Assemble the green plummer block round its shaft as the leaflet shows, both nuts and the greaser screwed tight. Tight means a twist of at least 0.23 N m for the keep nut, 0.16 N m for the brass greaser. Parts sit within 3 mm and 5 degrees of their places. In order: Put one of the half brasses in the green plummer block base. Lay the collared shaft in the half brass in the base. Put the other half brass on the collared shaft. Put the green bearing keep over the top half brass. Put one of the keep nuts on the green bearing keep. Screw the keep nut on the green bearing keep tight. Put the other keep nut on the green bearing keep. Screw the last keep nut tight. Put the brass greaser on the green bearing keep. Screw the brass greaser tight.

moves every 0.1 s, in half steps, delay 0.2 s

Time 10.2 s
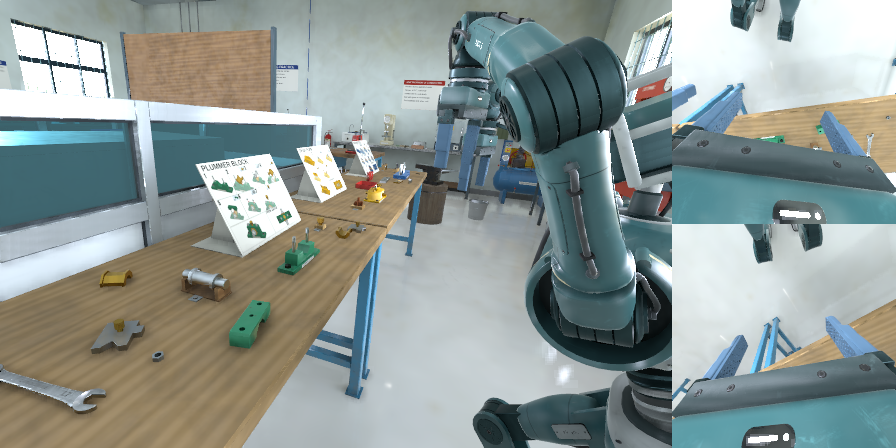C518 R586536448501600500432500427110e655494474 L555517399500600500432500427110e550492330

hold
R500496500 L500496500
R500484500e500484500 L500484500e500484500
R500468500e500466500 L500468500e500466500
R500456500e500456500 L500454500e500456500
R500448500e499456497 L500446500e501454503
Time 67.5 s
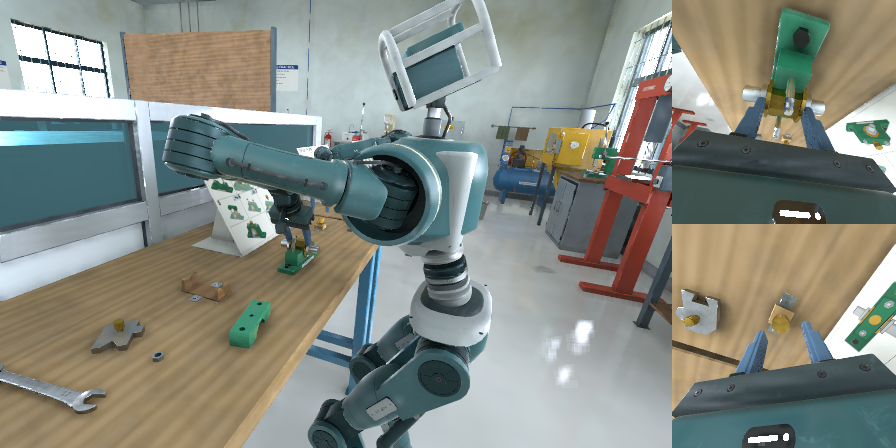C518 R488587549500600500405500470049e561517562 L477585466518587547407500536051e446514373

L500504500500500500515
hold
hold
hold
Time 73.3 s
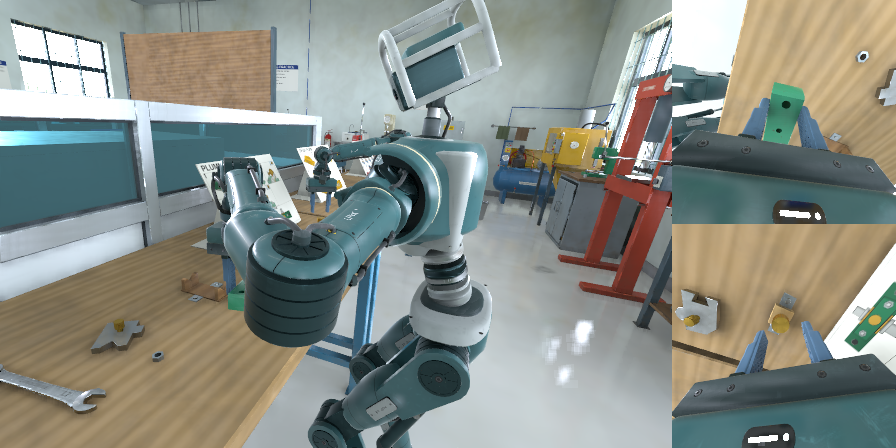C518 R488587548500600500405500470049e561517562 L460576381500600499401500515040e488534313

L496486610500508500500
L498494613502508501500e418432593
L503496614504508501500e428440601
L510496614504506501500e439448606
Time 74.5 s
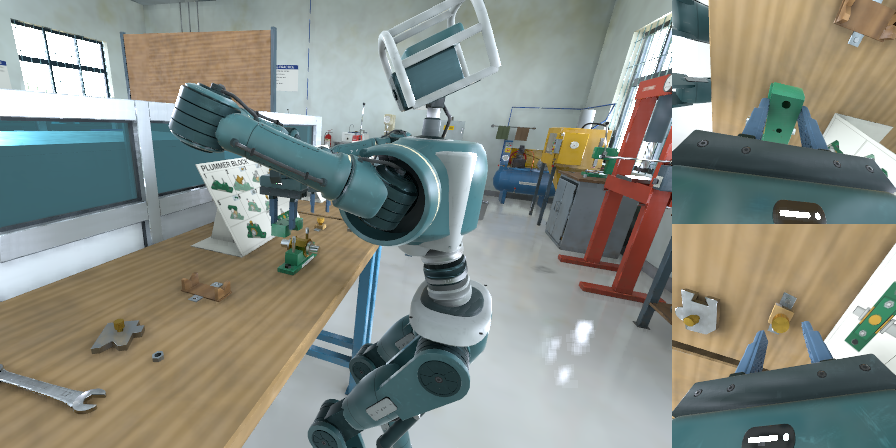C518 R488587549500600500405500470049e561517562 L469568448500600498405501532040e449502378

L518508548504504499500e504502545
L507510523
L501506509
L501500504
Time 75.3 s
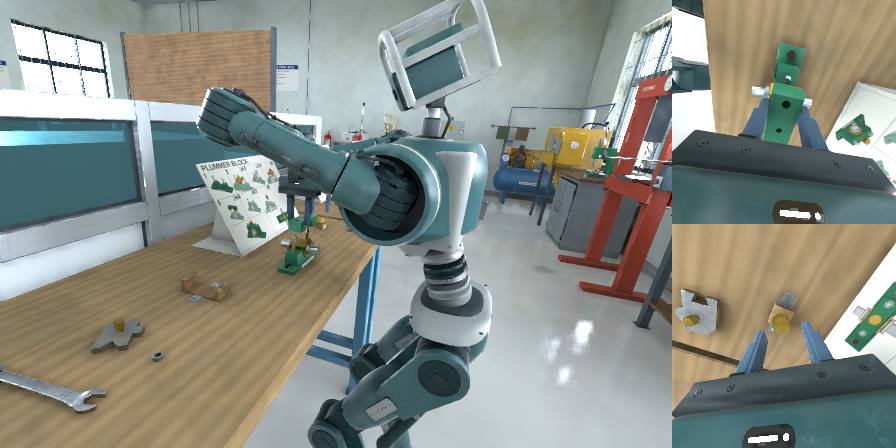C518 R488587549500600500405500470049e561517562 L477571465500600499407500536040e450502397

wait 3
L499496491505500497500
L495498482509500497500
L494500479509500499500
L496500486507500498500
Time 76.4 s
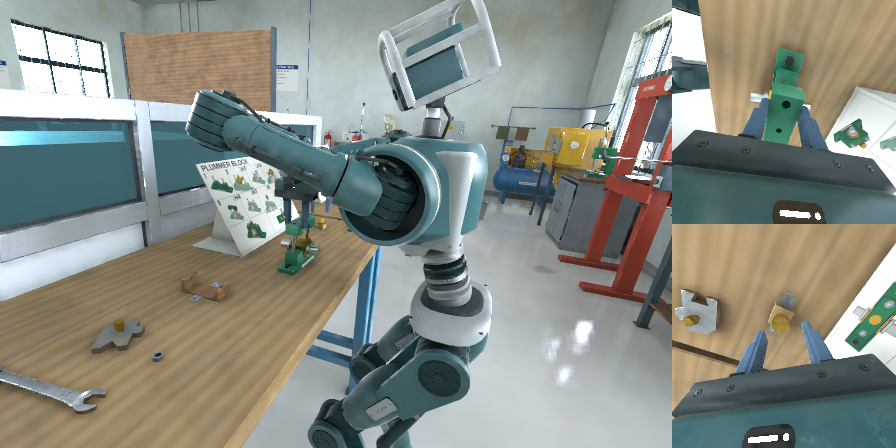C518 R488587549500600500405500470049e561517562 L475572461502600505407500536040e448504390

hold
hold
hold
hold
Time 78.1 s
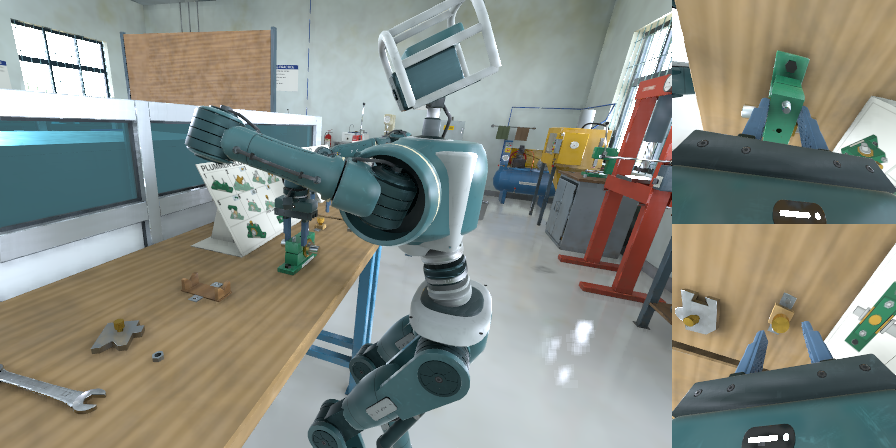C518 R488587549500600500405500470049e561517562 L475585461502600505407500535041e446510392

L500502500
hold
hold
hold
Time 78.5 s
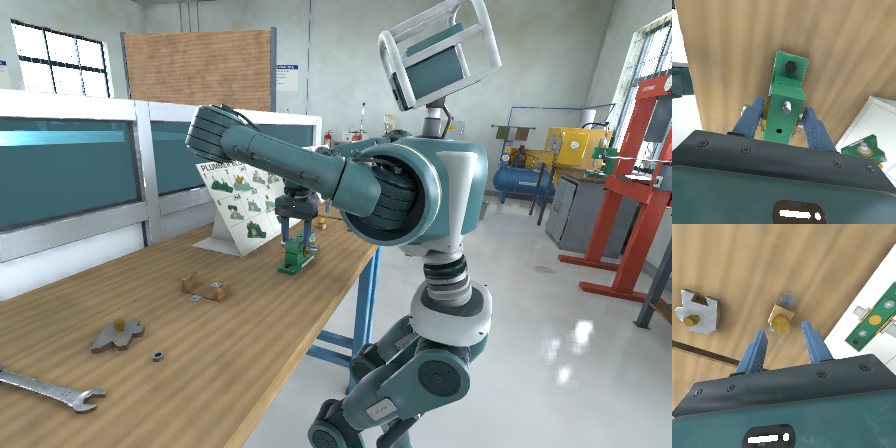C518 R488587549500600500405500470049e561517562 L476585461501600505407499536055e446509392

L500476500
L499452496
L488442471500498500500
L476446442498496499497
L465466418499492497500e507488399
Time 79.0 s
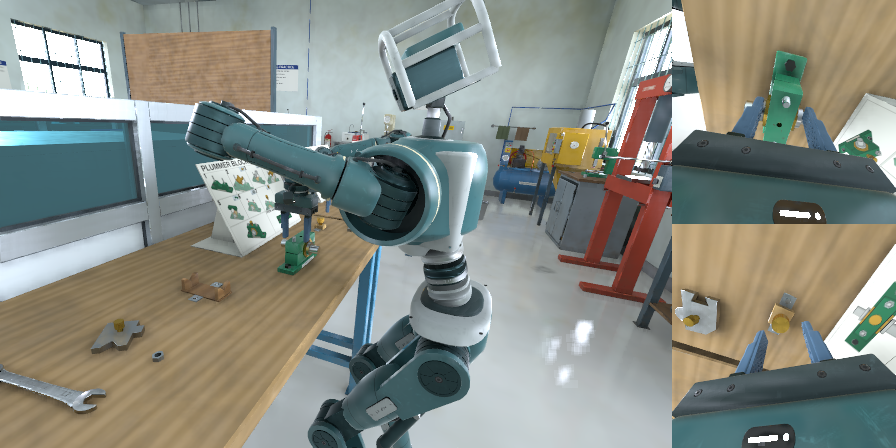C518 R488587549500600500405500470049e561517562 L475580461501600505406499535055e447507391

L461488406498490499500
L459498399498492499500
L459500399498492499500
L459502399497490501500
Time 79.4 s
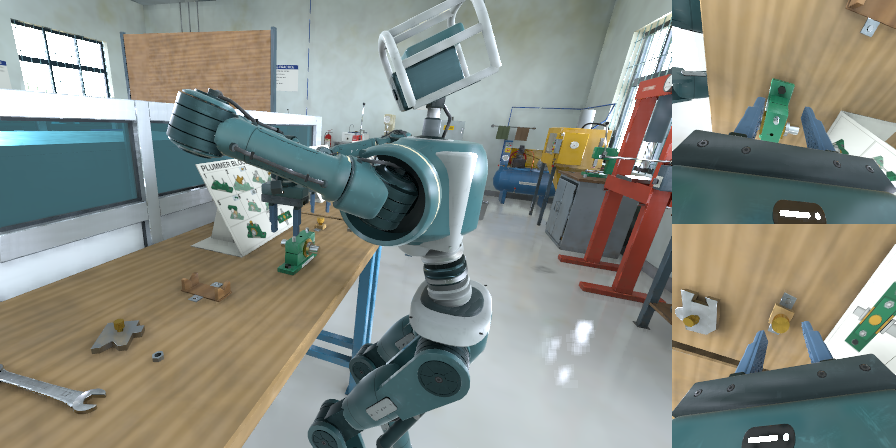C518 R488587549500600500405500470049e561517562 L469572444501600505405500530052e448505370

L459502399497490501497e544528394
L461500397498490499500e554530397
L461500397498490499500
L464500396496492501500
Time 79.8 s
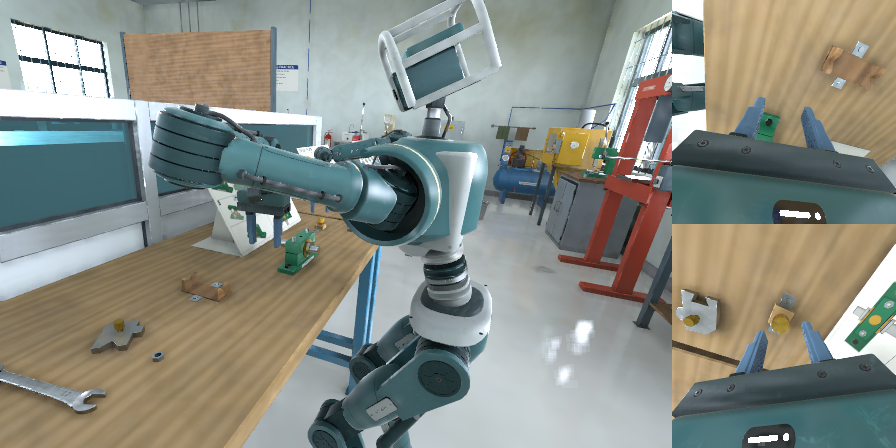C518 R488587549500600500405500470049e561517562 L459572422501600504403500524049e456512345

L466500395496492501500
L466500395498490499500
L469500394498490499497
L471500394497490501500
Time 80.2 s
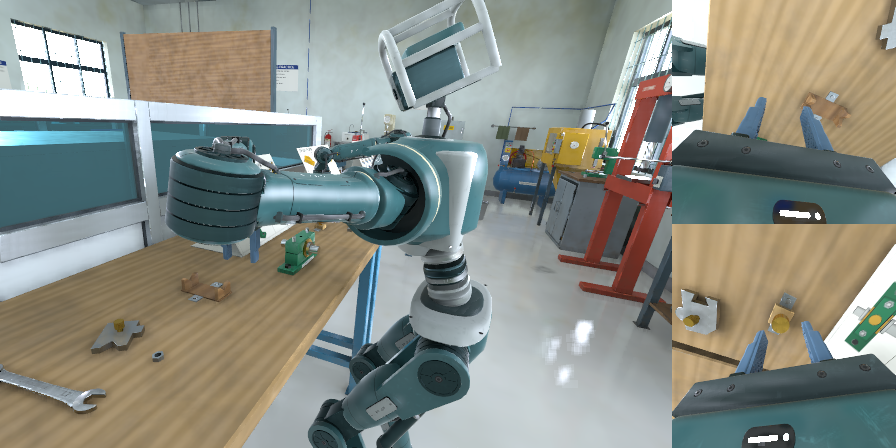C518 R488587549500600500405500470049e561517562 L452572400500600503402500517049e470522325

L473500395497490501495
L474502391496490501500e564546470
L476502390496490499500e555546480
L480500393498490499500e551538485
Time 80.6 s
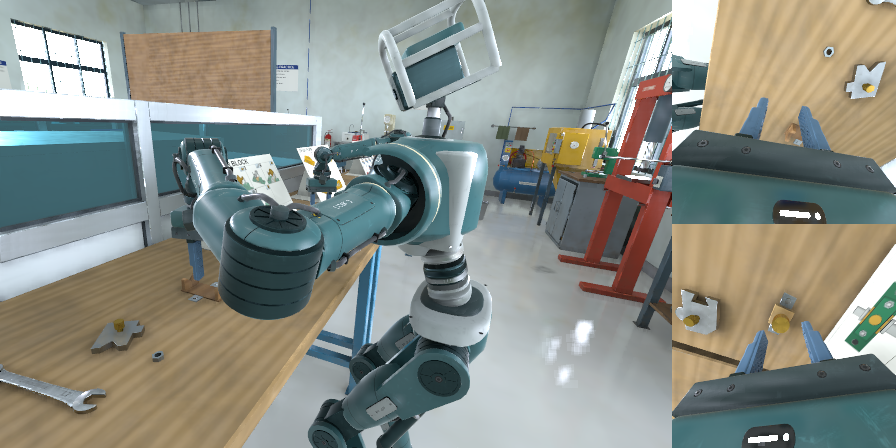C518 R488587549500600500405500470049e561517562 L445572377500600503400500510044e486532314

L482500391497492501500e554518483
Re498494499 L483500390496492501500e547498484
L485500388496490499497e544486487
L483500388498490499500e535476490
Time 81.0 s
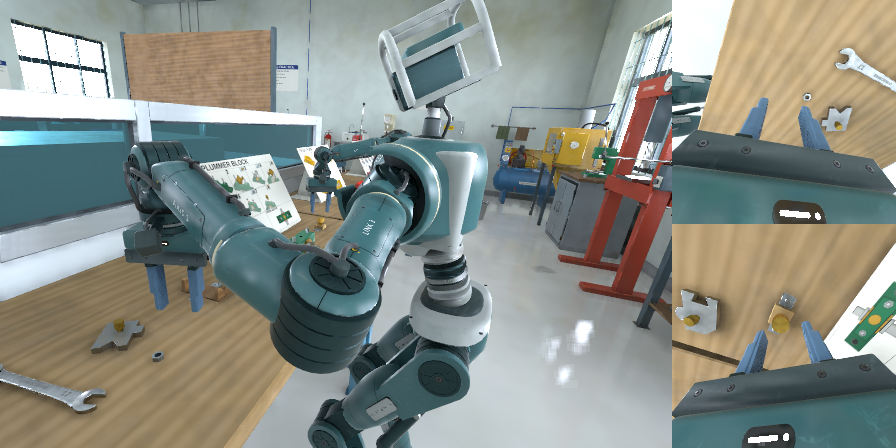C518 R488587549500600500405500470049e561517562 L441572353500600502400500503044e499540310

L485500390497490501500e528472492
L484508392496490501500
L485522401496490501500
L488554427
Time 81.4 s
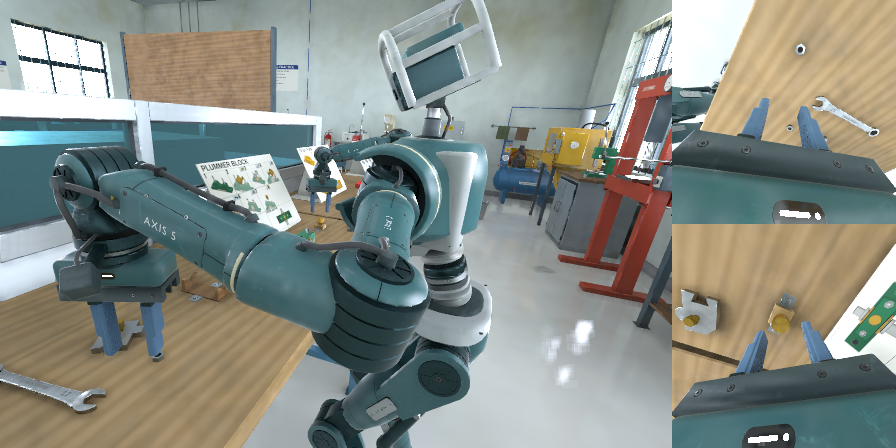C518 R488587549500600500405500470049e561516562 L438572329501600501400501496041e507536307

L493582456497496501500
L497586478
L498574493
L500552500e502508501
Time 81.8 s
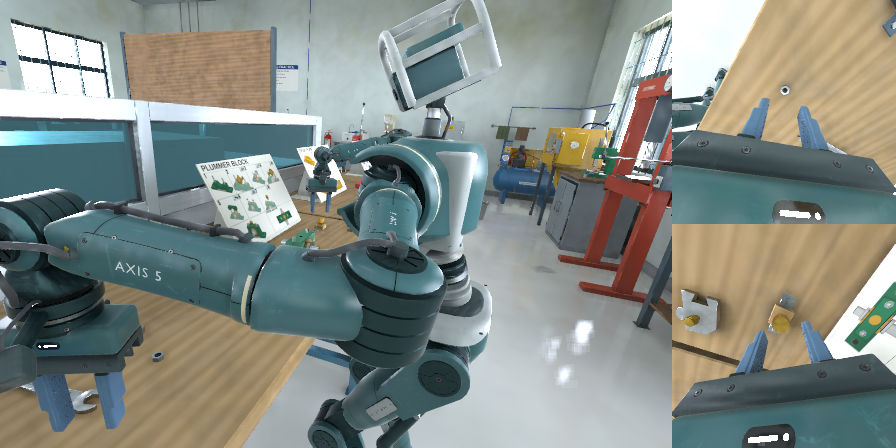C518 R488587549500600500405500470049e561516562 L436583313500600500400500491041e510535307

L500532500
L500516500
hold
hold
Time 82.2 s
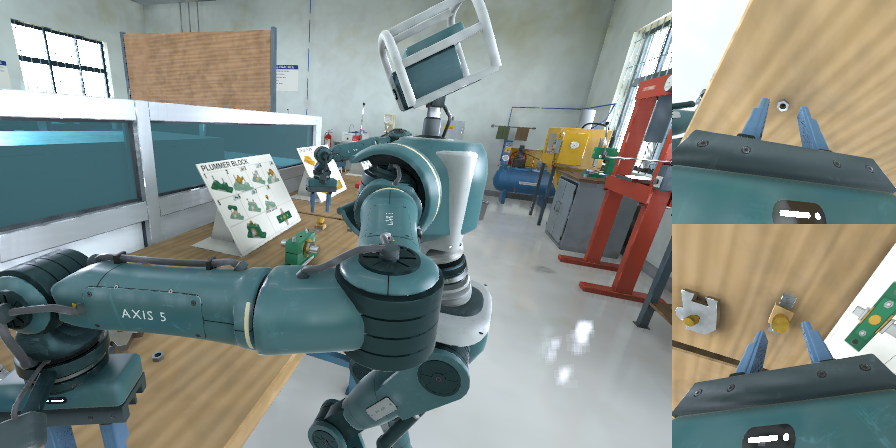C518 R488587549500600500405500470049e561516562 L435595313500600500400500490041e510536307

hold
hold
L498514508
L498526514500502500500
L498528512
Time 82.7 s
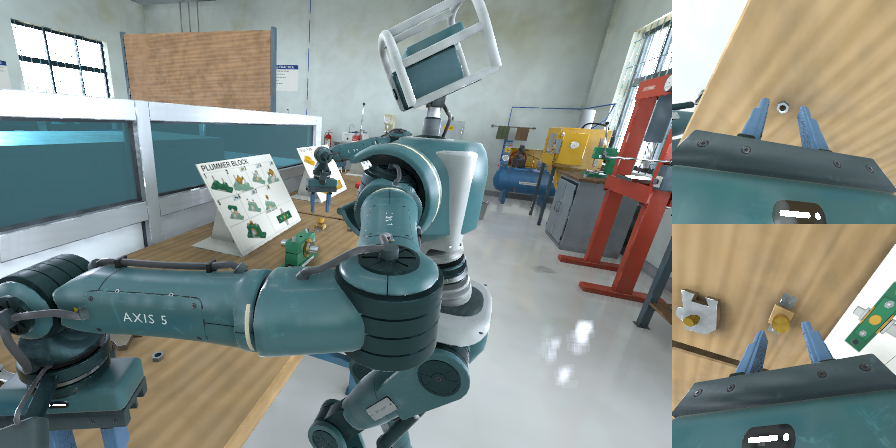C518 R488587549500600500405500470049e561516562 L435596313500600499400500490041e510536307

L501520504
L502512501
L500504500
hold
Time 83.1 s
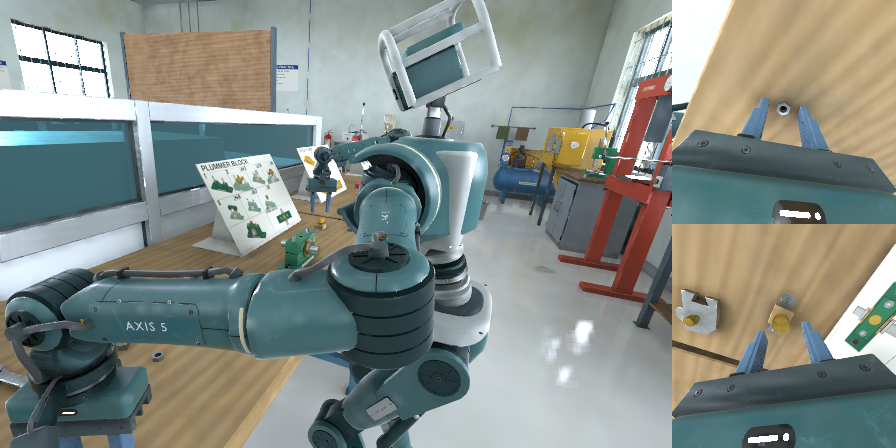C518 R488587549500600500405500470049e561516562 L435601315500600499400500491041e509536307

hold
L500500500500500500460
hold
hold
hold
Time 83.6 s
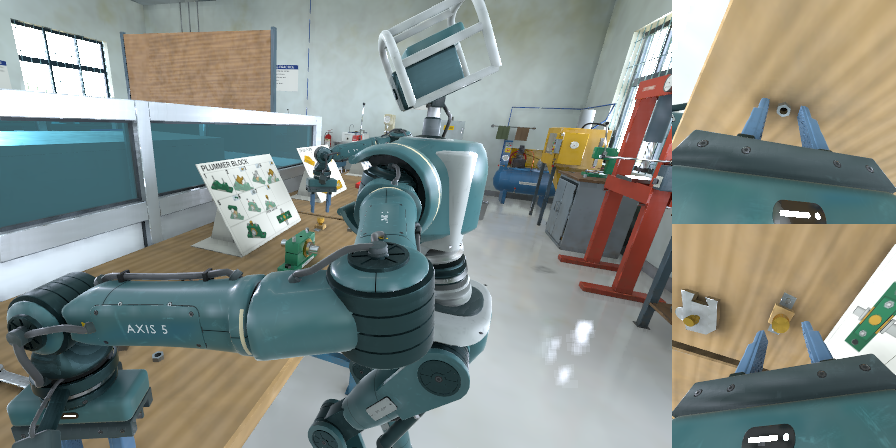C518 R488587549500600500405500470049e561516562 L435602315500600500400500491037e509536307

hold
hold
L500486500
L500464500
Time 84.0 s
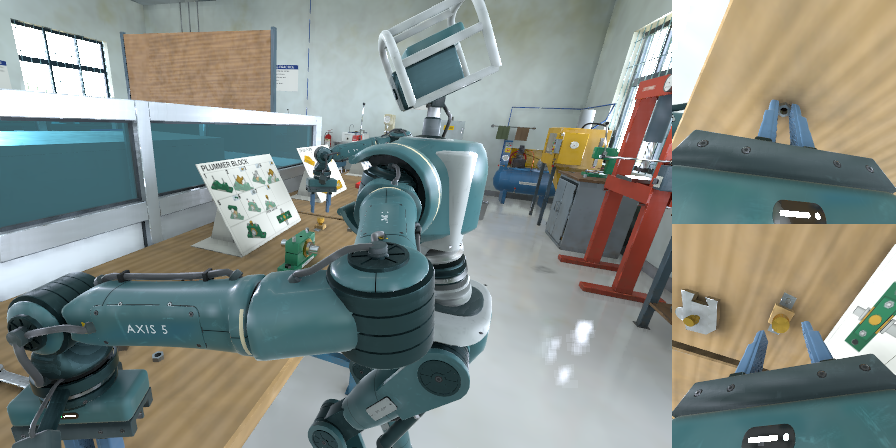C518 R488587549500600500405500470049e561516562 L435602315500600500400500491016e509536307

L499436502
L499408502e500504500
L500396506500496500500
L500392519500492500500
